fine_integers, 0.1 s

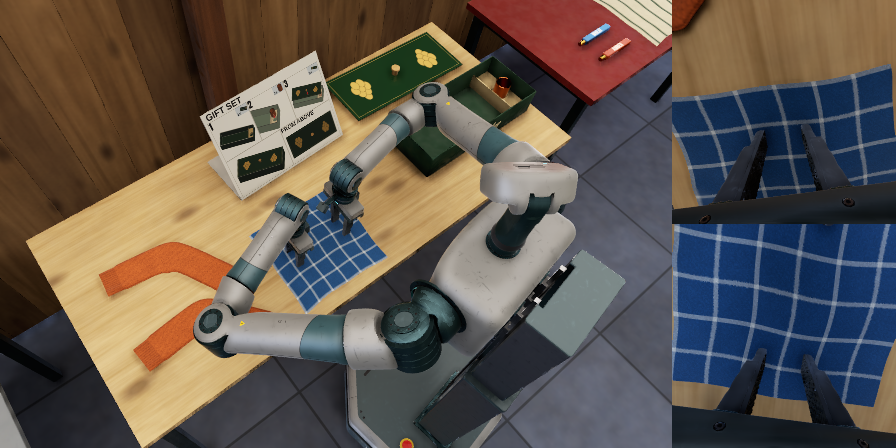R 481 -25 32, 0 1 -100, 98 -18 0, 46. L 508 144 29, 0 0 -100, 98 -18 0, 45. Base. Camera -7 598 1435, 31 -38 -87, -73 -69 4
48138,-2547,3165,-24072,-20139,-99,4556,50762,14353,2882,24097,20140,-61,4486,0,0,0

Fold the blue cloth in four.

47789,-2460,1301,-24036,-20127,-104,4556,50758,14329,1260,24059,20129,-52,4486,13,12,2
